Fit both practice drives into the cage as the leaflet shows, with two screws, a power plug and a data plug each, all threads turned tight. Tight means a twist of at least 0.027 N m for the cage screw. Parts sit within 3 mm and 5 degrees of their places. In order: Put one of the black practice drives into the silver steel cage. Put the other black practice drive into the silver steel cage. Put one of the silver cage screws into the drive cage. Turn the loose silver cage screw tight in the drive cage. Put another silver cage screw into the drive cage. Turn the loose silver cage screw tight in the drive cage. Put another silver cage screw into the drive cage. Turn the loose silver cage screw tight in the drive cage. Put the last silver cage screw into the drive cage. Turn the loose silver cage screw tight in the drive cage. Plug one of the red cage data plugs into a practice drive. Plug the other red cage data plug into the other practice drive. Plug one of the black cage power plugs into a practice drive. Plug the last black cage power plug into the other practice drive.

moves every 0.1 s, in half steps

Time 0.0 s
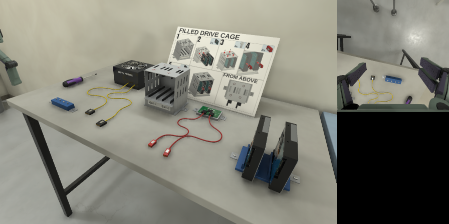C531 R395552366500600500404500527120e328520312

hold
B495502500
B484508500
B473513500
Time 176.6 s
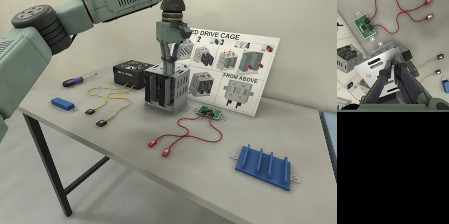C531 R506554409500600500417500445004e428522375

R499504502
hold
R499504502499498502506
hold
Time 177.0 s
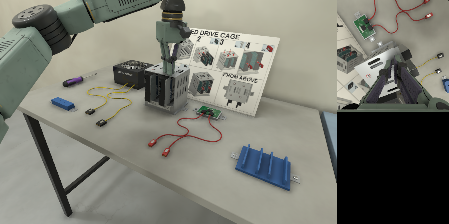C531 R506554409500600500416500445006e428522375

hold
R500506500500500500500
R500506500500496500500
R502502501500472500500
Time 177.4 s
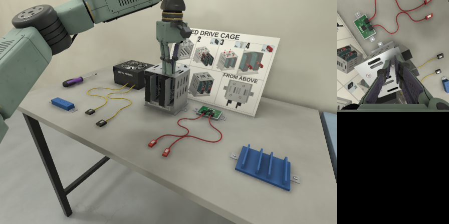C531 R506553410500600500418500443011e428522375

R503500504500442500500
R504500505500412500500
R503498504500396500500
R502498505500388500500
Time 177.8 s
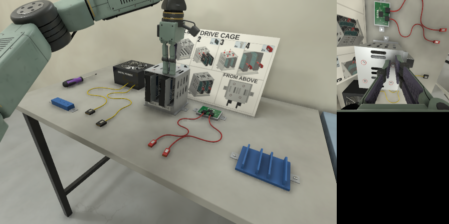C531 R507553410500600500468500405012e429520374

R501500507500388500500
R501500507500386500500
R499500506500386500500
R497500505500384500500
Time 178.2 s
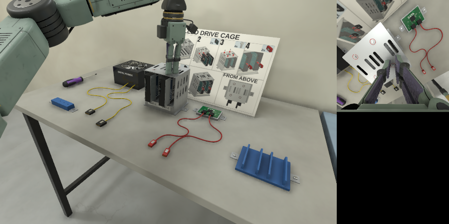C531 R507553412500600500548500412012e429517373

R494500506502388501500
R495500504500388500500
R494498503500386500500
R494500503500386500500e494488494
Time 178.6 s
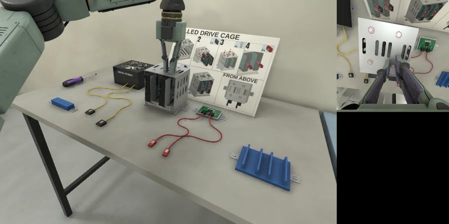C531 R506553413500600500596500473012e428513371

R495500502500386500500e494496499
R494500499500384500500
R493500496500384500500e493502501
R493500496500384500500e493502501
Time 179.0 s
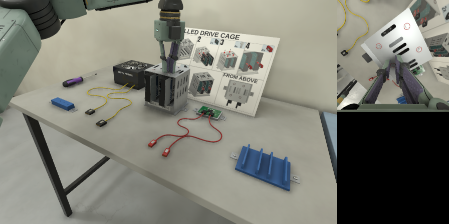C531 R505553412500600500585500553012e427512371

R496502495500388500500e494498499
R496500495500388500500e496498500
R497500494500388500500
R498504495500404500500
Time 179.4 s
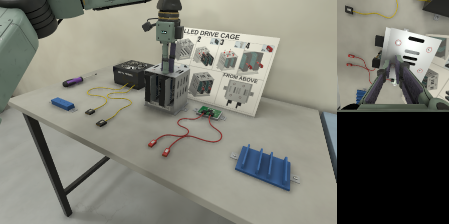C531 R504553411500600500521500598012e425511370

R500506496500424500500e497492496
R502506496500456500500
hold
hold
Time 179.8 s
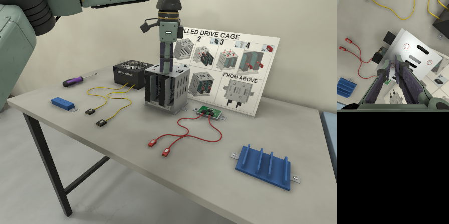C531 R503553411500600500494500600012e425510370

hold
R502506501498500499495
hold
R502506501500502500500
hold
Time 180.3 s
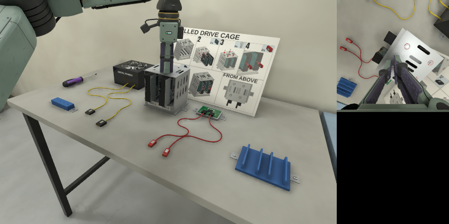C531 R504554411500600500494500600005e425510370

R502504501500516500500
R503504504500544500500
R502504505500574500500
R503504506500598500500
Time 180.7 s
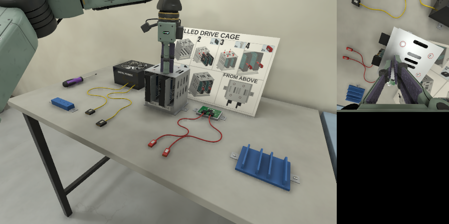C531 R504554411500600500521500598005e425511370

R504504505500612500500
R506504506500616500500
R507504504500620500500
R507504504500620500500
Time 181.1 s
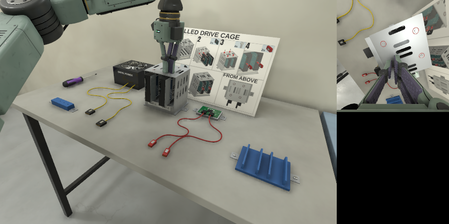C531 R505554412500600500584500554005e427516373

R506504501500618500500
R507504499500616500500
R506504497500618500500
R506504497500618500500
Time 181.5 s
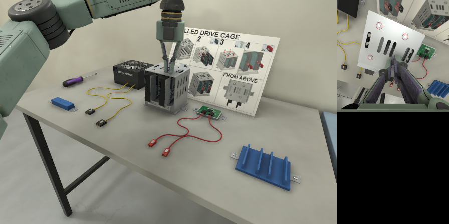C531 R506554413500600501597500475005e428519374

R505504496499616502500
R503504495499616502500
R503504495497614501500
R501504494498616499500
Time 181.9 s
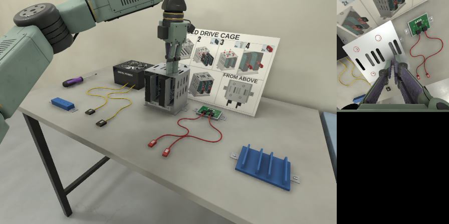C531 R507554412500600500548500412005e430522375

R499504493500616500500e497498501
R497504494500618500500
R497504494499620502500
R496504495499616502500
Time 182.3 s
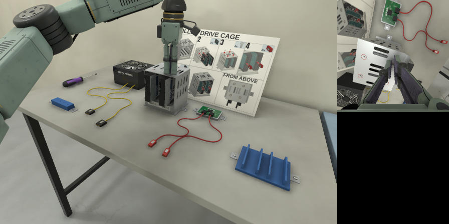C531 R507554410500600500470501405005e429522375

R495504497499608502500e493492496
R495504497500592500500
R496504500500564500500
R497504501499532502500
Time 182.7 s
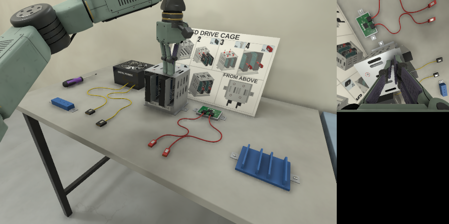C531 R507554409501600500419501442005e428522375

hold
hold
R499504502500502500506
hold
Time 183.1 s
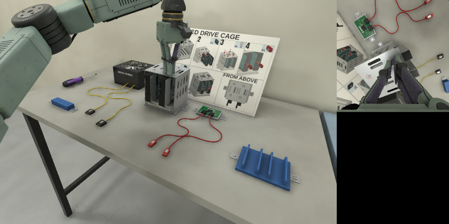C531 R507554409500600500417500445006e428522375

hold
hold
R497504501500496500500
R499502502500472500500
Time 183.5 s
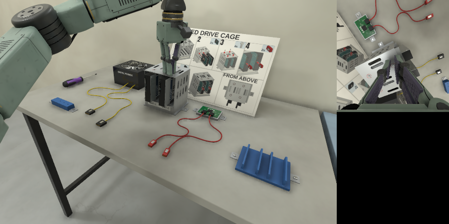C531 R507553409500600500417500444011e428522375

R500500504499444502500
R503500504499414502500
R503498504500396500500
R502498505500386500500
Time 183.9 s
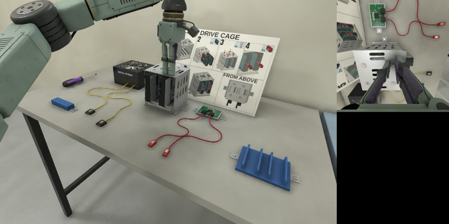C531 R507553410500600500458500409012e429520374

R501500507500386500500
R501500507500386500500
R499500506500384500500
R496500507500384500500
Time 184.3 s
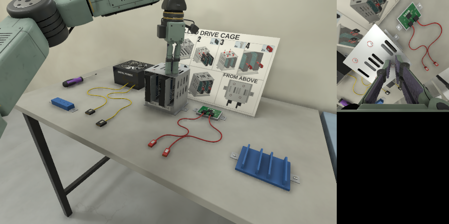C531 R507553411500600499538500407012e429516373

R495500504502386501500
R495500504502384501500
R494500503500388500500
R494500503501384498500e492494498
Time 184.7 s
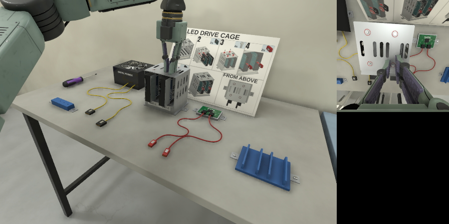C531 R506553412500600500594500465012e428512371

R493500501500388500500
R494500499500386500500e495494497
R495500497500386500500e495502502
R496500495500386500500
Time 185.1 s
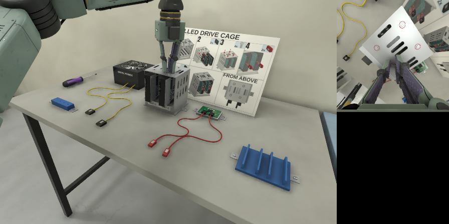C531 R505553412500600500590500544012e427512371

R495502497500386500500e493502501
R496500495500384500500e495502502
R498500495500388500500
R498502495500400500500
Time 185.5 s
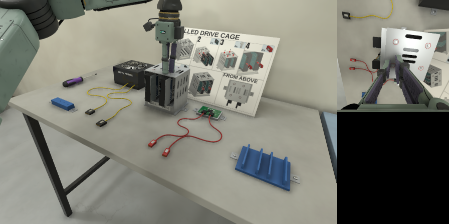C531 R504553411500600500530500595012e426511370

R500506496500424500500
R499506497500456500500
hold
hold
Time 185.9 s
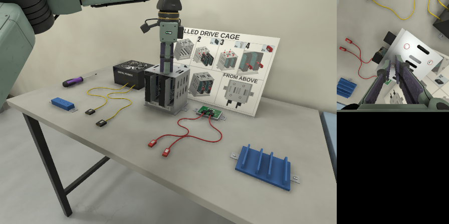C531 R504553411500600500494500600012e425508369

hold
R502506501498502499495
hold
R502506501500500500495
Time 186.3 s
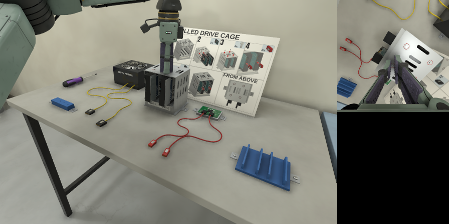C531 R504554411500600500494500600006e425509369

hold
hold
hold
R502504501500518500500
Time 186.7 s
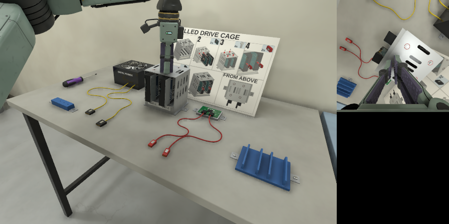C531 R504554411500600500494500600005e425509369

R503504504500544500500
R502504505500574500500
R503504506500598500500
R503504506500612500500
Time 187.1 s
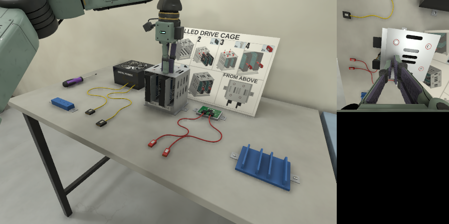C531 R504554412500600500547500588005e426511371

R506504506500616500500
R507504504500618500500
R505504503500618500500
R506504501500620500500
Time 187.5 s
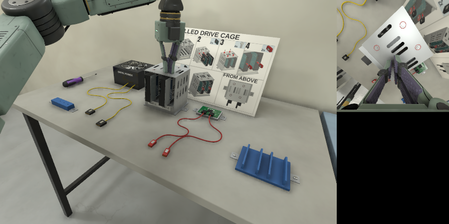C531 R505554413500600500597500526005e427516373

R507504499500618500500
R505504498500616500500
R506504497500618500500
R505504496499616502500e509526509
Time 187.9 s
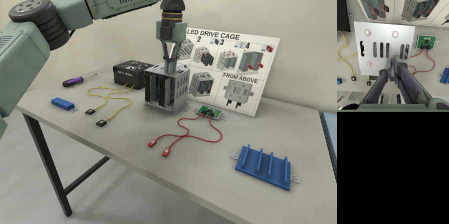C531 R507554412500600501585500447005e429519374

R503504495499618502500
R503504495497616501500
R501504494498614499500
R499504493500616500500e497498501
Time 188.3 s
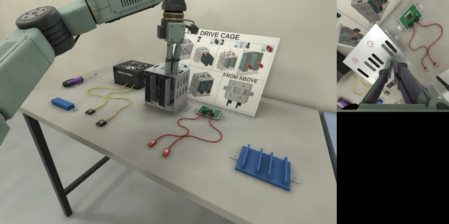C531 R507554411500600500520500402005e430523376

R498504495500616500500
R497504494499618502500
R496504495499616502500
R495504497500608500500e492494498
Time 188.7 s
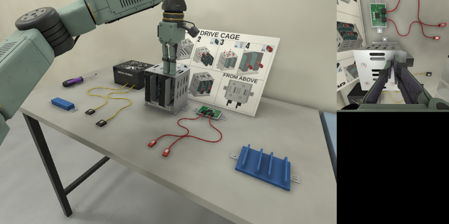C531 R507554410500600500443500418005e429523376

R495504497500592500500e489484494
R496504500500564500500
R497504501499532502500
hold
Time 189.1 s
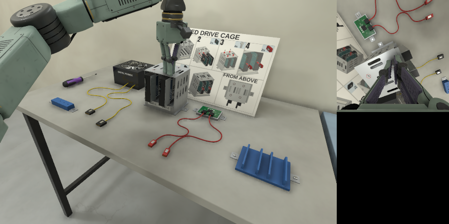C531 R507554409500600500417500445005e428522375

hold
R498504504500500500506
hold
hold
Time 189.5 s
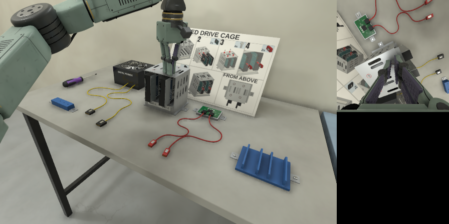C531 R507553409500600500417500444011e428521375

hold
R497504501500498500500
R499502502500474500500
R501500503499444502500
